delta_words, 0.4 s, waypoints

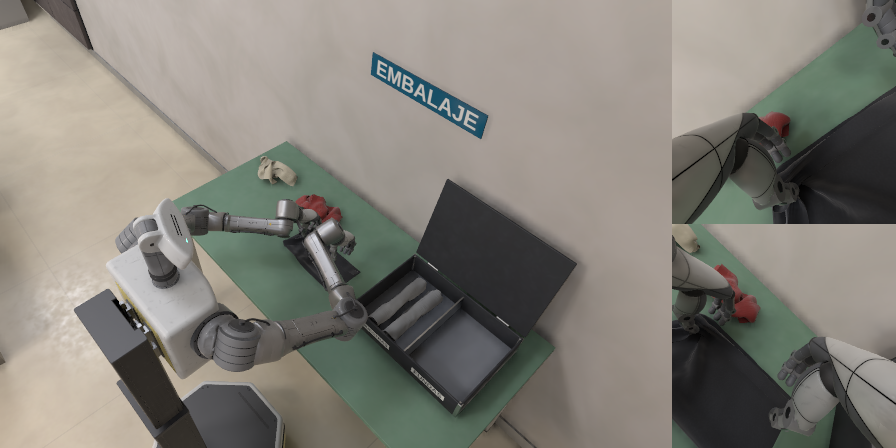R 45 1498 1186, -8 99 -11, 59 14 80, 41, tips 14 22 134, 25 80 135, 6 79 136, -11 80 131. L -69 1570 1352, 0 100 0, -73 0 -68, 39, tips 14 -23 134, 25 -78 135, 6 -79 136, -12 -79 132. Base. Camera 1603, 2 75 67, 100 -2 0

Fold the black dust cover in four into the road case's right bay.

R away 1t500500500i500499500r500500500 L down 8 near 1 tipaway 0 close 1t501499500i500500500m500501500r500500500
